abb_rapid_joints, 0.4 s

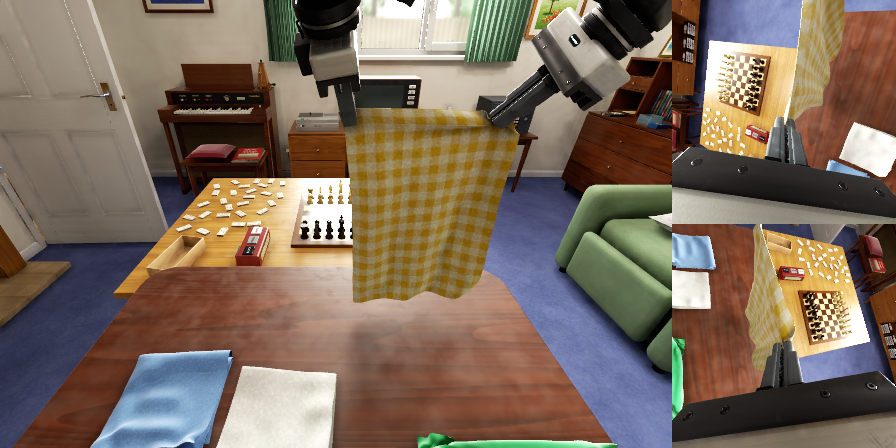R joints 104 46 -70 68 106 -85 -70, 581 -236 1201, 40 50 -77, 89 1 46, 2. L joints 136 1 -126 58 -45 64 133, 579 -18 1204, 45 -20 -87, -89 -1 -46, 2. Torso joints 401. Base. Head 0 31. Camera 130 0 1297, 85 0 -52, 0 -100 0
T_ROB_R: MoveAbsJ [103.7,45.7,-70.2,68.3,105.7,-84.8,-70.0], vmax, fine, tool0;
T_ROB_R: g_MoveTo 2.1;
T_ROB_L: MoveAbsJ [135.6,0.7,-126.0,58.2,-45.5,64.2,132.8], vmax, fine, tool0;
T_ROB_L: g_MoveTo 1.8;
Set_torso [401.3];
Set_base [0.0,0.0,0.0];
Set_head [0.0,31.4];

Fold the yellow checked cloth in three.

T_ROB_R: MoveAbsJ [102.6,42.6,-69.6,63.4,103.2,-81.1,-74.2], vmax, fine, tool0;
T_ROB_R: g_MoveTo 3.3;
T_ROB_L: MoveAbsJ [133.0,0.2,-126.9,54.6,-47.7,60.8,130.2], vmax, fine, tool0;
T_ROB_L: g_MoveTo 3.9;
Set_base [-0.1,0.0,0.0];
